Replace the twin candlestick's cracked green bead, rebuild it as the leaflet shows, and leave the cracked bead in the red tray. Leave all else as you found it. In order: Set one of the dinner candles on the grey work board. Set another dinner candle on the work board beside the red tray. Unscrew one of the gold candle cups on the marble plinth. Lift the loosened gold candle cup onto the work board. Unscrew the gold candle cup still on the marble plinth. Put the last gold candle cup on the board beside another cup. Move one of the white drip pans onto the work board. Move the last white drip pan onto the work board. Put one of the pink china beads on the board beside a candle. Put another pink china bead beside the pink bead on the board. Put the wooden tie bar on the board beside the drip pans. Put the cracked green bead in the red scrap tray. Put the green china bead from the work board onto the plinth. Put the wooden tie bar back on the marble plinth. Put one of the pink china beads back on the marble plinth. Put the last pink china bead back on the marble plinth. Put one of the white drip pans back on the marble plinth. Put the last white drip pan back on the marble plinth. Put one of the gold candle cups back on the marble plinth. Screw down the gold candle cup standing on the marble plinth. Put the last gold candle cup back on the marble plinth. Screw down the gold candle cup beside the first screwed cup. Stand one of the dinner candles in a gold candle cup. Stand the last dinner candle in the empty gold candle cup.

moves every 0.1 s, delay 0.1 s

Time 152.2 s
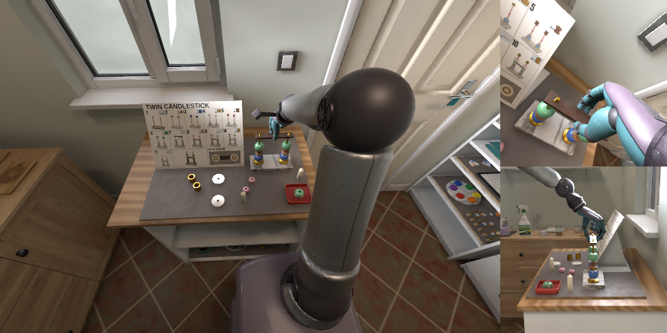C552 R525637398500600500493500600021t515528624i523564625m507564625r490543556l478542551e534537296 E496552

R501504499
R501509499
R501517499
R501521499
R501521499
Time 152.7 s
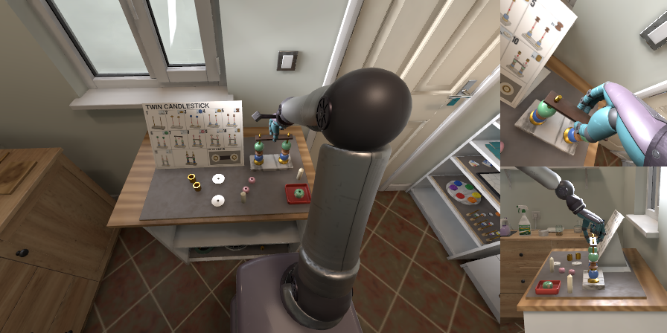C552 R525640398500600500493500600021t515528624i523564625m507564625r490543556l478542551e534538298 E496552

R501517499
R500511499
R500506499
hold
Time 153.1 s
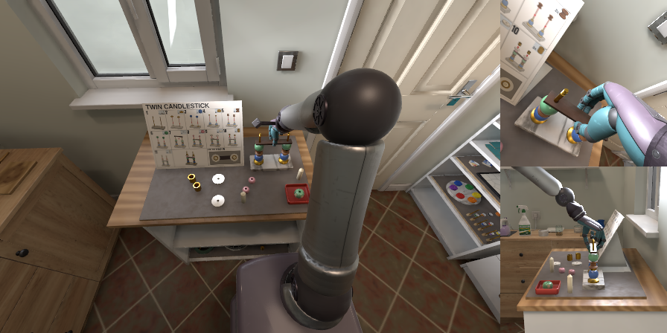C552 R525647398500600500493500600021t515528624i523564625m507564625r490543556l478542551e534539301 E496552

hold
R501498499t501517495i499493498m499492497
R501493499t500506498i500497499m500497499
R501483499t500499500i500501500m500501500
